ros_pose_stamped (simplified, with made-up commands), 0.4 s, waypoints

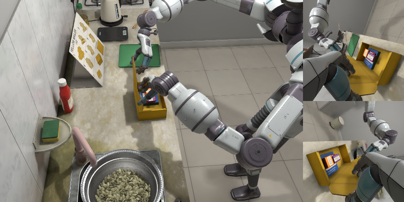R 800 -138 1088, 56 21 -80, -35 94 0, 67, tips 20 14 153, 30 100 155, 6 102 155. L 783 88 1087, 59 -11 -80, 17 98 0, 70, tips 20 -9 153, 30 -99 155, 6 -101 155. Base. Camera 842 1146 2112, -7 -70 -71, -100 9 1
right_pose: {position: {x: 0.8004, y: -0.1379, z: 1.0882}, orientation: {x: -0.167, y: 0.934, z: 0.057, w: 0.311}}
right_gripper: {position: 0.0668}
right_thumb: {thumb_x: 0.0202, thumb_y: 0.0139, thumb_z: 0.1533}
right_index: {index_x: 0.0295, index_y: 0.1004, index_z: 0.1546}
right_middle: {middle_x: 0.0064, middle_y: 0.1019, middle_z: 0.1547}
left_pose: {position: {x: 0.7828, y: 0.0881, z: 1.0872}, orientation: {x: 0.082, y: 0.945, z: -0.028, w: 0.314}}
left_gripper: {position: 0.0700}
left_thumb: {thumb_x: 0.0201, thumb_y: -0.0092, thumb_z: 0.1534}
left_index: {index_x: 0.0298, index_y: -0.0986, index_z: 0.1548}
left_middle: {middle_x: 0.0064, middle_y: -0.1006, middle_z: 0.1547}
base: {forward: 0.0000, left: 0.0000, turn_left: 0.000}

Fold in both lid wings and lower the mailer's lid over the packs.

right_pose: {position: {x: 0.7932, y: -0.1394, z: 1.0884}, orientation: {x: -0.091, y: 0.945, z: 0.031, w: 0.314}}
right_gripper: {position: 0.0331}
right_thumb: {thumb_x: 0.0225, thumb_y: 0.0375, thumb_z: 0.1505}
right_index: {index_x: 0.0295, index_y: 0.0841, index_z: 0.1528}
right_middle: {middle_x: 0.0056, middle_y: 0.0901, middle_z: 0.1531}
left_pose: {position: {x: 0.7762, y: 0.0873, z: 1.0877}, orientation: {x: 0.006, y: 0.949, z: -0.003, w: 0.315}}
left_gripper: {position: 0.0515}
left_thumb: {thumb_x: 0.0221, thumb_y: -0.0240, thumb_z: 0.1534}
left_index: {index_x: 0.0298, index_y: -0.0894, index_z: 0.1539}
left_middle: {middle_x: 0.0060, middle_y: -0.0961, middle_z: 0.1539}
